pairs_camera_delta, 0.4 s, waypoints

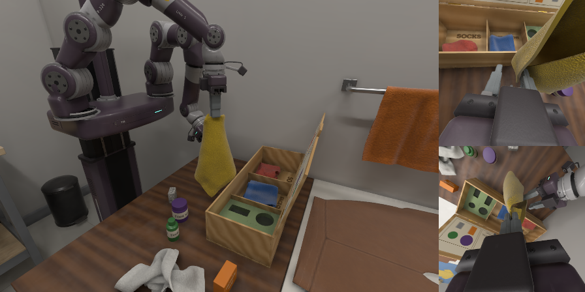R -13 -109 689, 1 91 41, -29 -39 88, 4. L 5 17 826, 59 78 -22, -66 31 -69, 42. Base. Camera 532, -1 -91 -41

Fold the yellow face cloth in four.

R: position x=+0 y=+0 z=+0 rotation rx=+0.0 ry=+0.1 rz=+0.0 grip=-3 | L: position x=-4 y=+1 z=+4 | base forward=+0 left=+0 turn_left=+0.0
